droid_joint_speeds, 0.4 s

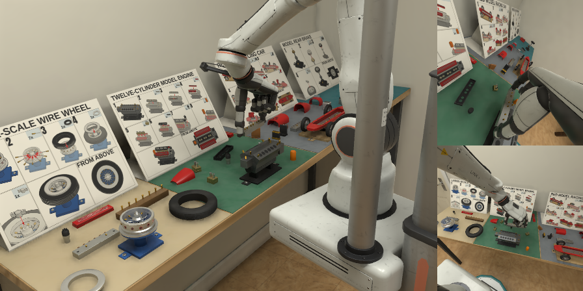R joints -7 3 123 -64 65 90, 533 -72 148, 2 0 -100, 29 -96 1, 81, tips 21 -4 177, 21 133 178, 9 63 89, -14 60 80, -31 59 72. Torso joints 527. Base. Camera -509 821 641, 75 -54 -38, -60 -80 -5

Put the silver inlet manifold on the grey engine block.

[-0.19, -0.26, 0.38, 0.01, 0.10, 0.27, 0.52, 0.000, 0.000, 0.000, 0.000, 0.000, 0.000, 0.000, 0.000, 0.000, 0.000, 0.000, 0.000, 0.000, 0.000, 0.000, 0.000, 0.000, 0.000, 0.000]
